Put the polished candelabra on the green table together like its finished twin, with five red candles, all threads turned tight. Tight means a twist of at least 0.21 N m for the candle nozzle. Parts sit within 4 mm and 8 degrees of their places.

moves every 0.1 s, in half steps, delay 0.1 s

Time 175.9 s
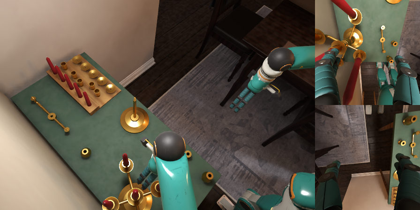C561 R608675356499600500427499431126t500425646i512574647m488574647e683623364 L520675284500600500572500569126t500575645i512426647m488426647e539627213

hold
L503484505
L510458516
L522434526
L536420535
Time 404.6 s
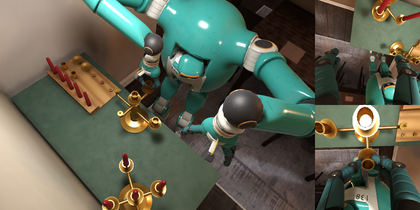C561 R511690375500600499441501581020t500480645i512517647m488518646e453603413 L551643294500600500414500552126t500575645i512426647m488426647e617617308

R499498502500608500500e512480505
R499498502498606499500
R499498502498606499500e511478509
R499498502501608498500
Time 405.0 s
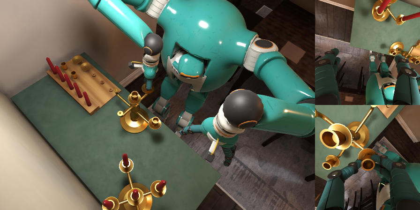C561 R511690375500600498517502599020t500480645i512517647m488518646e455599415 L551643294500600500414500552126t500575645i512426647m488426647e617617308

R499498502501608498500e516476506
R499498502500608500500
R499498502500608500500
R499498502500608500500
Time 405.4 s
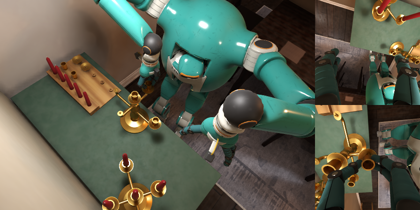C561 R511690375500600499583501555020t500481645i512517647m488519647e458595415 L551643294500600500414500552126t500575645i512426647m488426647e617617308

R499498502500606500500e522472505
R499498502500600500500
R499498502500562500500
R499498502500522500500
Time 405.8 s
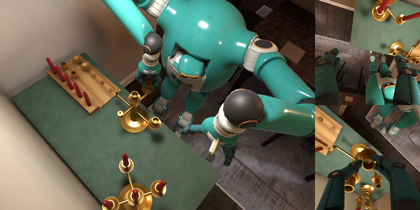C561 R511690376500600499599500490020t500481645i512518647m488519647e462590416 L551643294500600500414500552126t500575645i512426647m488426647e617617308

hold
hold
R500498500500496500500t500509497i500492498m500492498
R500498500500484500500t500503499i500497499m500497499
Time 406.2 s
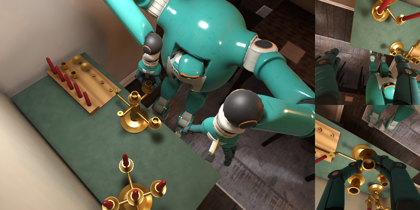C561 R511690376500600498598500480020t500481645i512518647m488519647e462590416 L551643294500600500414500552126t500575645i512426647m488426647e617617308

R498498499500450500500t500499500i500501500m500501500
R498498499500414500500t500498500i500502500m500502500
R498498499500398500500t500497500i500503500m500503500e483520499
R500500500500394500500
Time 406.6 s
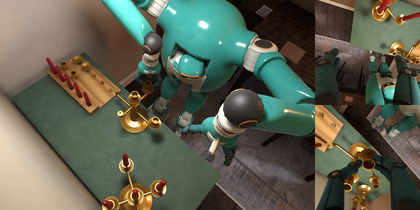C561 R511689375500600499599500516024t500479645i512520647m488521647e459593416 L551643294500600500414500552126t500575645i512426647m488426647e617617308

R501500498499394502500m500502500
R501502498499394502500t500499500i500502500m500501500
R501500498502394501500t500499500e491518492
R501500498502394501500t500499500
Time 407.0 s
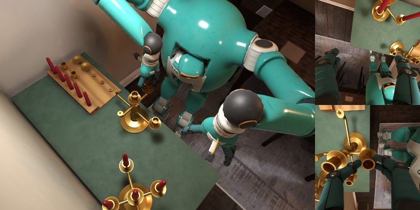C561 R511689375500600499549501587029t500477645i512523647m488524647e455598415 L551643294500600500414500552126t500575645i512426647m488426647e617617308

R503500500500394500500
R503500500498394499500e490514499
R502500501500394500500
R502500501499394502500m500499499
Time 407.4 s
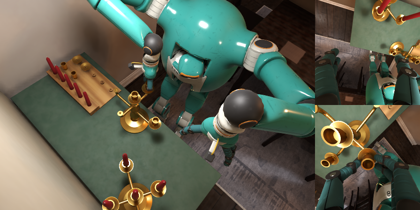C561 R511689375501600499481501598030t500476645i512523647m488524647e453602414 L551643294500600500414500552126t500575645i512426647m488426647e617617308

R502502501499396502500
R502500501500396500500e491516498
R502500501500394500500
R502498501500394500500
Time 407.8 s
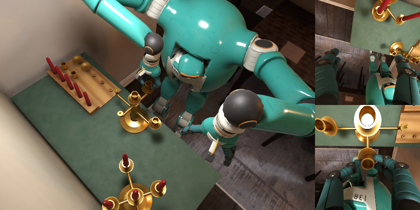C561 R512689375500600499412501547029t500476645i512523647m488522646e451607413 L551643294500600500414500552126t500575645i512426647m488426647e617617308

R500500503502394501500e491514498
R500500500499394502500
R500500500499394502500
R499500502500394500500e493516499
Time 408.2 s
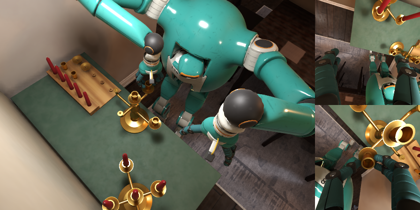C561 R512689376500600498405500469029t500476645i512523647m488522646e449611413 L551643294500600500414500552126t500575645i512426647m488426647e617617308

R499500502502394501500
R499500502500402500500
R500500500500440500500
R500500500500478500500
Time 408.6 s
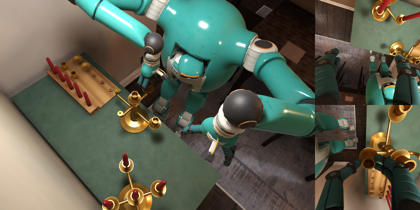C561 R511689376500600498450499414029t500476645i512523647m488522646e447614412 L551643294500600500414500552126t500575645i512426647m488426647e617617308

hold
hold
R500500500500502500500t500504500i500495499m500497500
R500500500500504500500t500505500i500494499m500496500
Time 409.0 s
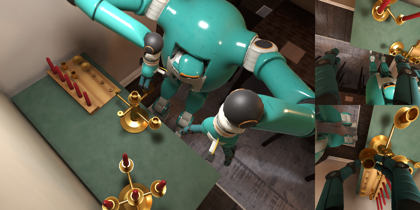C561 R512689376500600499454499411029t500477645i512523647m488522646e447614412 L551643294500600500414500552126t500575645i512426647m488426647e617617308

R500500500500508500500t500505500e504492501
R500500500500516500500t500502500i500500499m500496500
R502500501500552500500t500503499i500498499m500499500
R502502501500588500500t500508497i500494498m500496498e506488500
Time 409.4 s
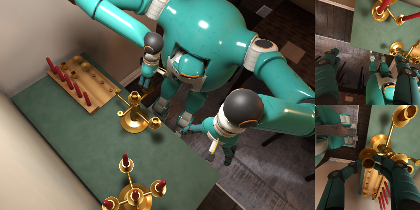C561 R512689376500600498443499418023t500480646i512520646m488520647e448613412 L551643294500600500414500552126t500575645i512426647m488426647e617617308

R501500498500604500500t500511496i500491498m500492497
R501500498500608500500t500508497i500493498m500493498e506480502
R500500500500610497500t500509497i500493498
R500498500498610499500t500510497i500492498m500493498e509480505
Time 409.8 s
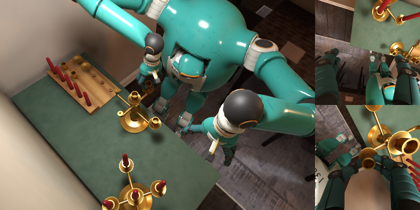C561 R512690376500600499402500481021t500481645i512519646m488519646e450609413 L551644294500600500414500552126t500575645i512426647m488426647e617617308

R498498499500608500500t500510496
R498500499500608500500t500512495i500491497m500492497e513480500
R498500499501608498500
R498498499501608498500
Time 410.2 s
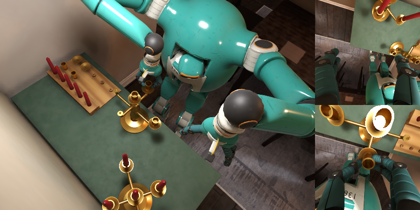C561 R512690375500600498419501559020t500481645i512518646m488518646e452605413 L551643294500600500414500552126t500575645i512426647m488426647e617617308

R497498500500610500500t500510496i500493498m500494498e510478503
R499498502500610500500t500509497i500494499m500495499
R499500502500608500500t500511496i500494498m500494498e512480505
R497500500500608500500t500512496i500492498m500493498
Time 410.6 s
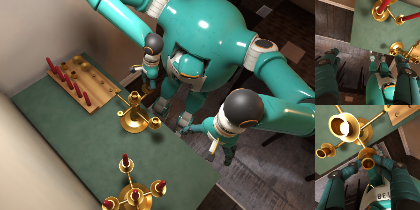C561 R512690375500600499488501599021t500481645i512518646m488518646e454601414 L551643294500600500414500552126t500575645i512426647m488426647e617617308

R499498502500608500500t500513495i500492497e513476506
R497498503500602500500m500492497
R499498502500564500500
hold
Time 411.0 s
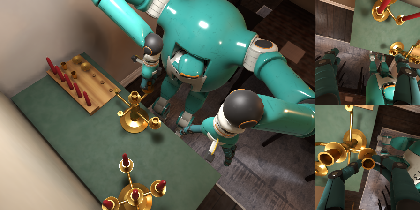C561 R511690375500600499559501580020t500481645i512518646m488518646e456597415 L551643294500600500414500552126t500575645i512426647m488426647e617617308

hold
hold
R500498503500500500500t500521491i500486495m500486495
R500498503500502500500t500527486i500481492m500481492
R500498500500504500500t500524488i500483493m500483493
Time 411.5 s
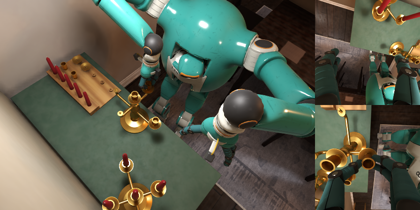C561 R511690375500600499563501578019t500481645i512518646m488518646e456597415 L551643294500600500414500552126t500575645i512426647m488426647e617617308

R502498501500508500500t500527486i500480492m500481492
R500498503498516499500t500529484i500478491m500478491
R500498503498524499500t500531483i500477490m500477490
R500498503500528500500
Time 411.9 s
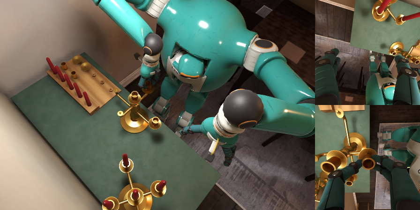C561 R511690375500600499568501574019t500482645i512518646m488518646e456597415 L551643294500600500414500552126t500575645i512426647m488426647e617617308

R500498503500530500500e507488504
R500498503500532500500
R500498503500532500500
R500498503500530500500
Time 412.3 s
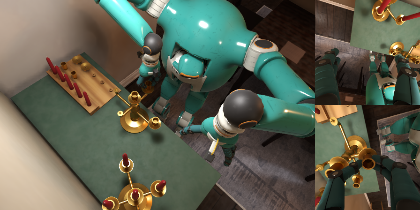C561 R511690375500600498584501555018t500482645i512518646m488518646e458595415 L551643294500600500414500552126t500575645i512426647m488426647e617617308

R500498503500530500500
R500498503500532500500
R500498503500532500500
R500498503500532500500
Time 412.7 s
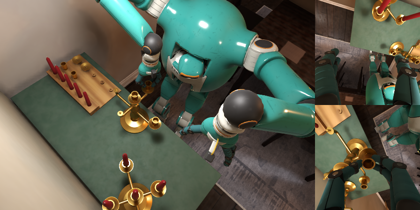C561 R511690375500600498594500534018t500482645i512518646m488518646e459594415 L551643294500600500414500552126t500575645i512426647m488426647e617617308

R500498503500532500500e509490502
R500498503500526500500
R500498503500518500500
R500498503500514500500
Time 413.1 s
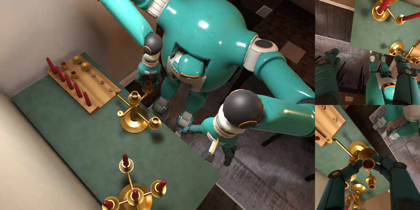C561 R511690375500600498599500517018t500482645i512517646m488518646e460593416 L551643294500600500414500552126t500575645i512426647m488426647e617617308

R500498503500512500500
R500498503500512500500
R500498503502512501500
R500498503502512501500
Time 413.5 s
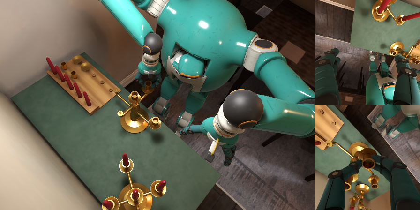C561 R511690375500600498600500508018t500482645i512517646m488518646e460592415 L551643294500600500414500552126t500575645i512426647m488426647e617617308

R500498503500514500500
R500498503500514500500
R500500500500498500500
hold
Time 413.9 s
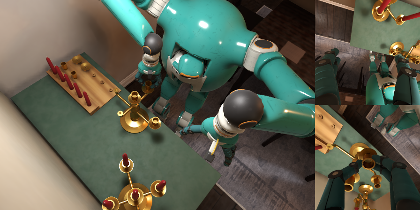C561 R511690375500600498600500501018t500482645i512518646m488518646e460592415 L551643294500600500414500552126t500575645i512426647m488426647e617617308

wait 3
Rt500525487i500481493m500481492
Rt500510497i500493498m500492498
Rt500499500i500501500m500501500
Rt500498500i500502500m500502500
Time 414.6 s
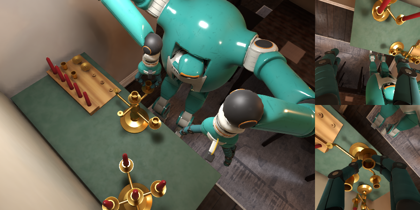C561 R511690375500600498600500504020t500481645i512518646m488519646e460592415 L551643294500600500414500552126t500575645i512426647m488426647e617617308

Rt500497500i500503500m500503500
Rt500497500i500504500m500503500
Rt500488500i500512500m500511500
Rt500481500i500519500m500518500
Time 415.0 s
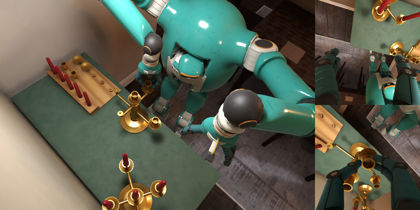C561 R511690375500600498600500504028t500477645i512522646m488522646e460592415 L551643294500600500414500552126t500575645i512426647m488426647e617617308

Rt500483500i500517500m500517500
Ri500510500
hold
hold
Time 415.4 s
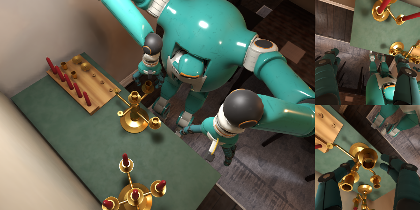C561 R511690375500600498600500504064t500459645i512540646m488540646e460592415 L551643294500600500414500552126t500575645i512426647m488426647e617617308

R500498500
R502478501i500501500
R499458502
R485458506
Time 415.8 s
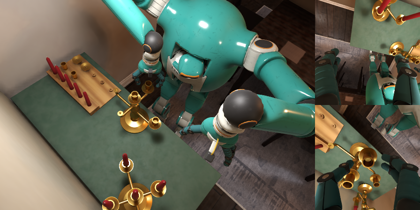C561 R511685375500600498600500504065t500458645i512541646m488541646e460591418 L551643294500600500414500552126t500575645i512426647m488426647e617617308

R467468514501498498500
R441482526503494497500
R418496536501492498500
R407512539501492498500
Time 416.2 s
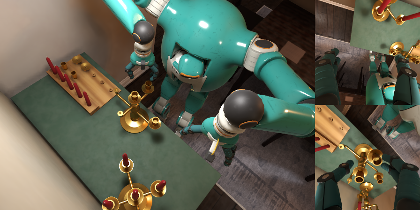C561 R499681381501600499600499507065t500458645i512541646m488541646e451595434 L551643294500600500414500552126t500575645i512426647m488426647e617617308

R407524539503490500500e459546586
R411536538502488501500e469544581
R415544536499486502500
R420552540500486500500
